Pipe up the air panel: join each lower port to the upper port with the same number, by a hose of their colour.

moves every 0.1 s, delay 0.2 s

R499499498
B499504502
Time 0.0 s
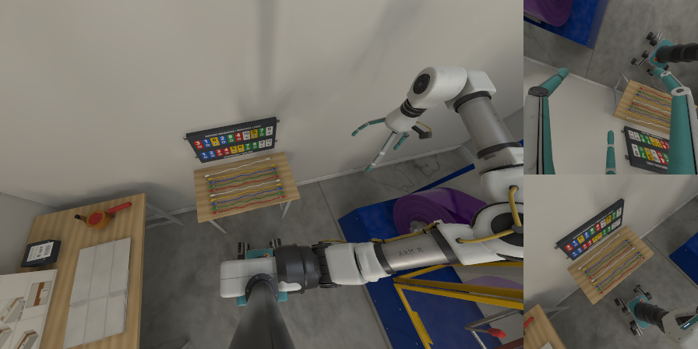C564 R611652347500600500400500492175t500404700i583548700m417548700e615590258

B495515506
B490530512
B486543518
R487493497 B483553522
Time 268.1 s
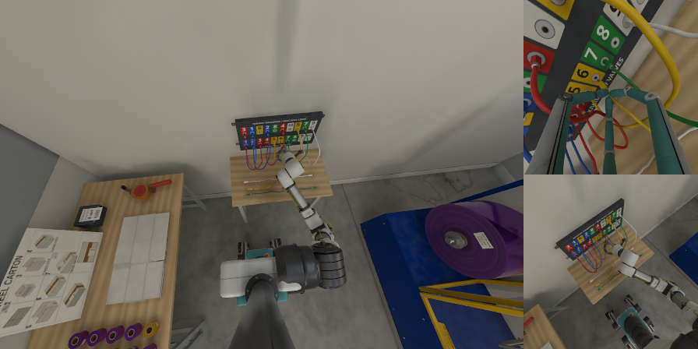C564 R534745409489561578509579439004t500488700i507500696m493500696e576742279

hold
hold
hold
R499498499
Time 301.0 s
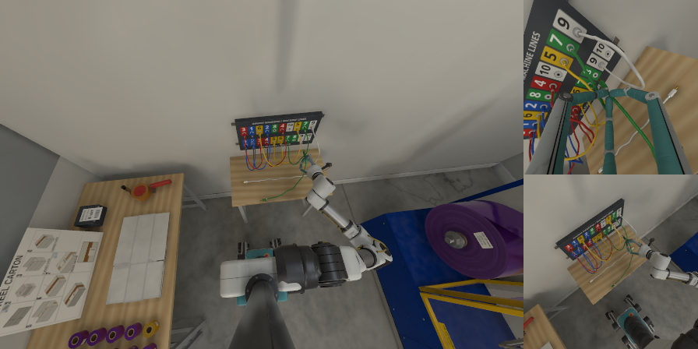C564 R564733388490555583510583446004t500488700i507500696m494500696e622717254

R478526555e466520544
R480522546e469517535
R485513530e479511522
R491506515e489505511
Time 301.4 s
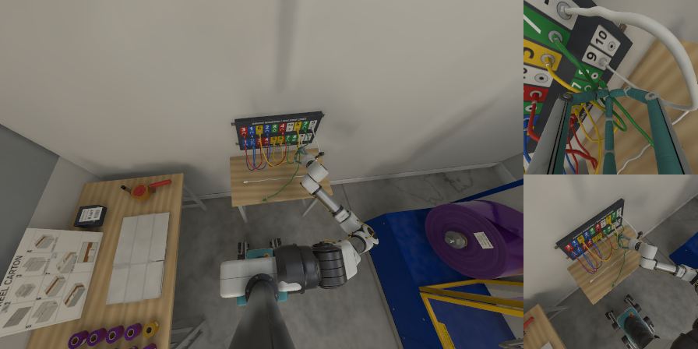C564 R558741406487559579510581442004t500488700i507500696m494500696e615720271

R496501505500500500500e497501504
Re500500501
hold
hold
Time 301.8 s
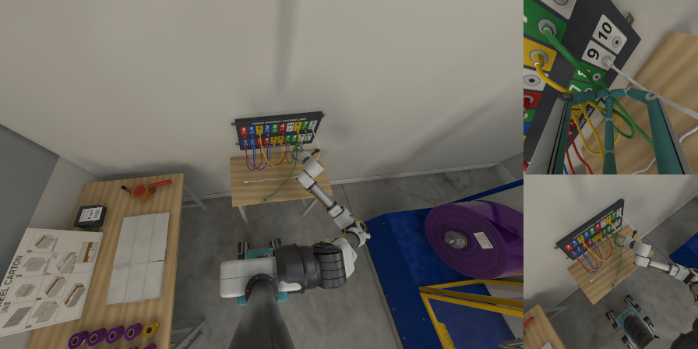C564 R556744411486559579510581442004t500488700i507500696m494500696e609723277

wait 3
R500495501
R501493503
R500493504
R499497504
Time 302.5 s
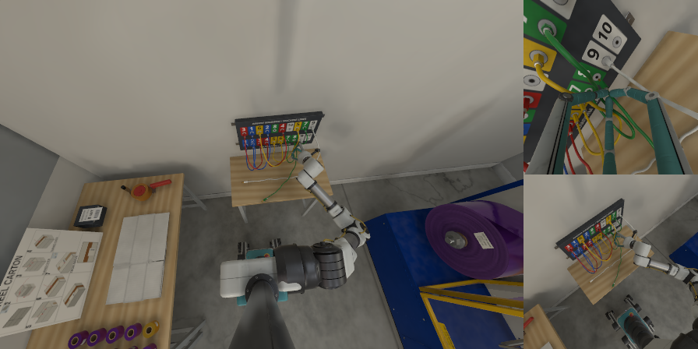C564 R556744412486559579510581442004t500488700i507500696m494500696e609723277

R497500503
R497501504
R497500505
R497499506
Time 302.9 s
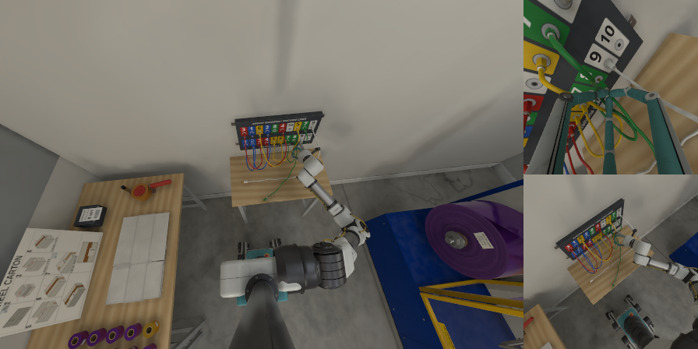C564 R556743413486559579510581442004t500488700i507500696m494500696e609723278

hold
hold
hold
R499501502506500501500
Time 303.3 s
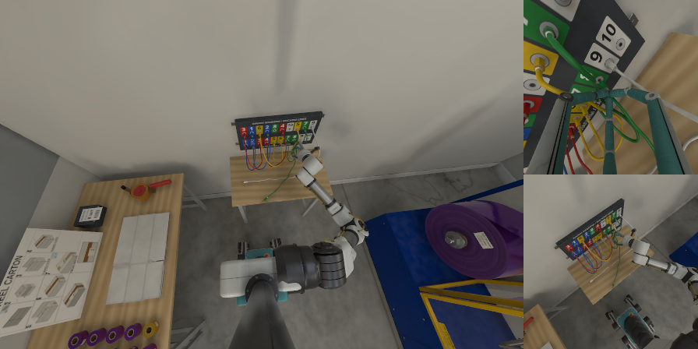C564 R556744415486559579510581442004t500488700i507500696m494500696e608723280

R499503502513500502500
R499505501518500502500e487525468
R498505501520500502500e479530465
R498505502521500502500e472533466
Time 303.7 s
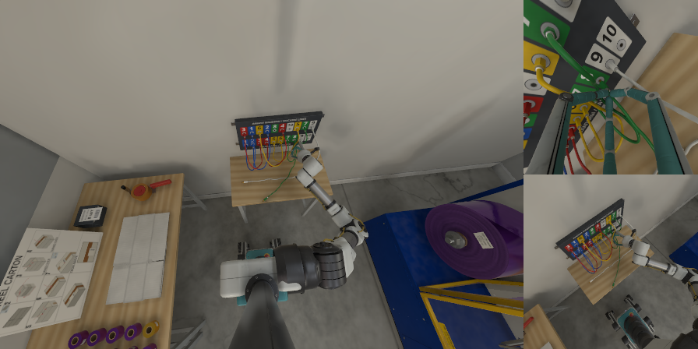C564 R556744415486555582509583446004t500489700i507500696m494500696e607725278

R498506503521500502500e465534467
R498506503521500502500e457535468
R498506503520500502500e451534473
R498505507515500501500e459524485
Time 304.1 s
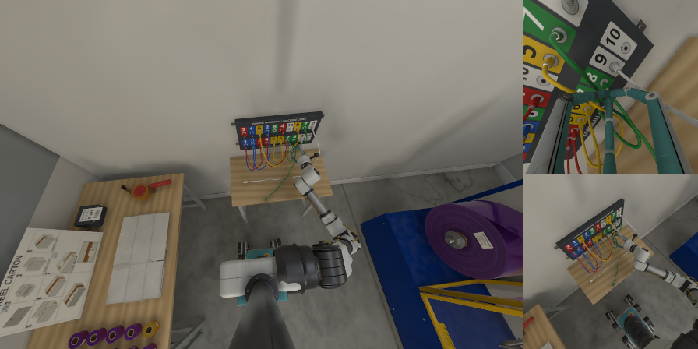C564 R555744417485535592507594465004t500489700i507500695m494500695e600735267

R498503511e474513498
R498500514e487504508
R498498515e494501512
R498498514e497500512
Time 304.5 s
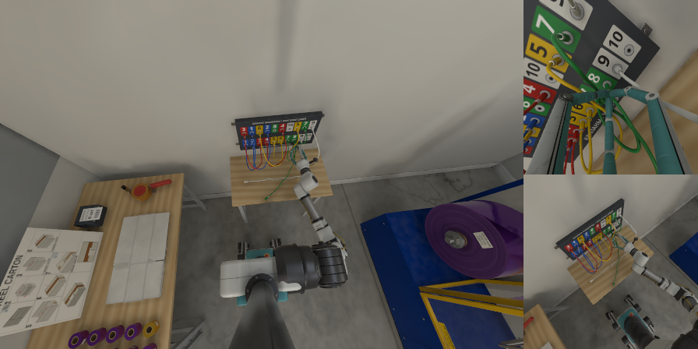C564 R556745418484519597506598482003t500489700i507500695m494500695e587743261

Re498499510
R498498509
Rt500503500
Rt500502500
